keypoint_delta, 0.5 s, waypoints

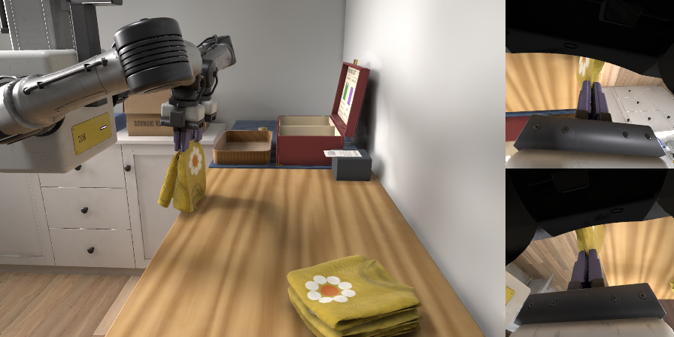R -181 244 955, -10 99 2, 98 11 -18, 3. L -160 245 1059, -11 99 2, -98 -11 19, 3. Base. Camera 427, 0 31 95, 100 1 0

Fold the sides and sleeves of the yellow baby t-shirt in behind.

R573523486479494504469497505 L571522486481494505471497507 B500500500
